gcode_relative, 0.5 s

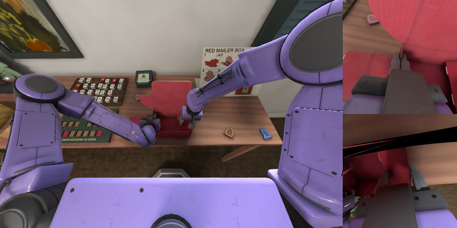R 412 -85 799, 0 12 -99, -1 -99 -12, 56. L 458 103 792, 83 -1 -55, -1 -100 1, 6. Base. Head 0 58. Camera 116 0 1363, 53 0 -85, 0 -100 0

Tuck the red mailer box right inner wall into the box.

T1 G91 G1 X-0.6 Y-15.1 Z-22.4 A-3.8 B-0.1 C0.1 S32.5
T2 G91 G1 X0.0 Y0.0 Z0.0 A0.0 B0.0 C0.0 S0.2
